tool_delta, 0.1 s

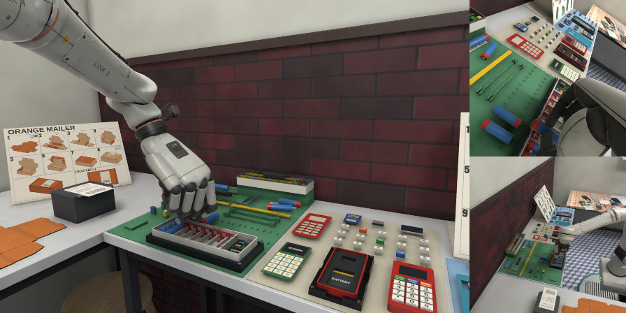R -115 260 615, -12 97 20, 85 20 -48, 3, tips 24 49 155, 25 83 157, 9 64 89, -14 61 80, -31 59 73. Base. Camera 309, -1 20 98, 100 3 0

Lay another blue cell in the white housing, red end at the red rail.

R483497504501499502497t501508497i501494497m500500500r499500500l501500500 B500500500
